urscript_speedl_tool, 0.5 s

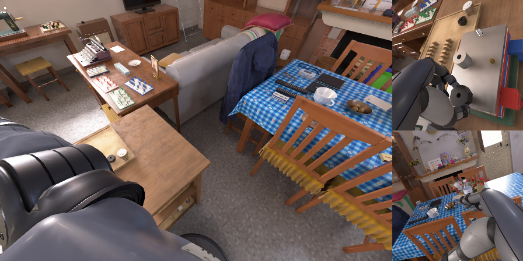R 575 219 -39, -17 48 86, 93 -22 30, 96, tips 15 -12 123, 21 106 124, 4 106 125, -13 107 122, -28 104 102. L -559 619 83, 0 100 0, -15 0 -99, 16, tips 16 -26 124, 14 -71 125, 7 -43 68, -9 -40 61, -21 -39 55. Base. Head 35 51. Camera 747, 0 77 63, 100 0 0

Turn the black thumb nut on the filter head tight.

speedl(in_tool([0.000, 0.000, 0.000, 0.00, 0.00, 0.00]), a=5) # right
rq_move(0) # right
set_thumb([0.000, 0.000, 0.000]) # right
set_index([0.000, 0.000, 0.000]) # right
set_middle([0.000, 0.000, 0.000]) # right
set_ring([0.000, 0.000, 0.000]) # right
set_little([0.000, 0.000, 0.000]) # right
speedl(in_tool([0.002, -0.001, 0.000, 0.00, -0.01, 1.50]), a=5) # left
rq_move(250) # left
set_thumb([-0.002, -0.001, 0.001]) # left
set_index([0.000, 0.000, 0.000]) # left
set_middle([0.000, 0.000, -0.005]) # left
set_ring([0.000, 0.000, -0.003]) # left
set_little([-0.001, -0.003, -0.005]) # left
set_base([0.000, 0.000, 0.000])
set_head([0.00, 0.00])
